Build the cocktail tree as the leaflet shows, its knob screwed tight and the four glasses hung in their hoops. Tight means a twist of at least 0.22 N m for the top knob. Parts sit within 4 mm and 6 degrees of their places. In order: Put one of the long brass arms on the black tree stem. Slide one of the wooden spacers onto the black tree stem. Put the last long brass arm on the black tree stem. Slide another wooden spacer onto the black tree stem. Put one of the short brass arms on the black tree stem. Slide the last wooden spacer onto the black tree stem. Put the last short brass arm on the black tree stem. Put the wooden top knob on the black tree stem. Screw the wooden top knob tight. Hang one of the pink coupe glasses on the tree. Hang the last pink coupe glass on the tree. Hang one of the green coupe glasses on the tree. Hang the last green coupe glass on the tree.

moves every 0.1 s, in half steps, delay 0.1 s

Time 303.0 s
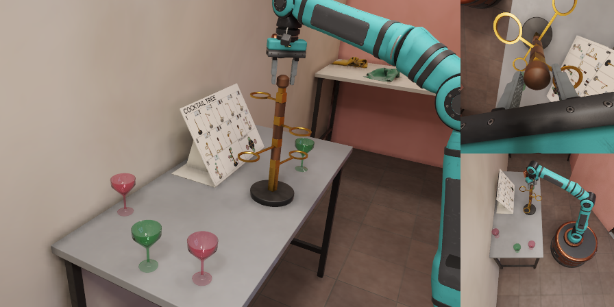C525 R544579551500600500401500485046

R503496499502354501500
R501496498500356500500
R501498499500356500500
R502498499500356500500
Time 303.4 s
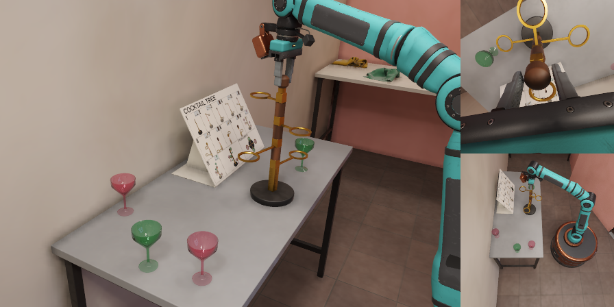C525 R544579551500600500443500418046

R501498497500354500500
R502496498500354500500
R502498498500356500500
R502498498500356500500
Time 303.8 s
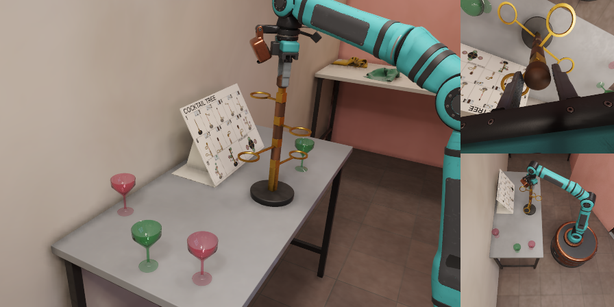C525 R544579551500600500522500402046

R501498498502356501500
R501498498502354501500
R501498499500354500500
R502498499502356499500
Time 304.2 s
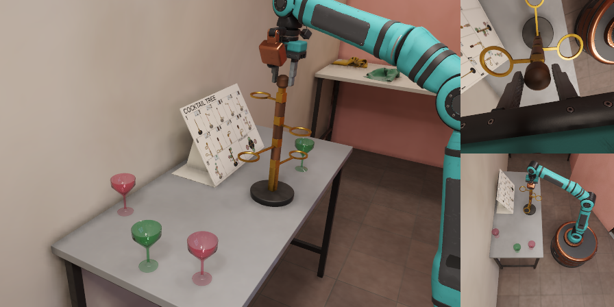C525 R544579551499600500586501450046

R502498499502356499500
R502496498502380500500
R500496498500424500500
R501498498500464500500
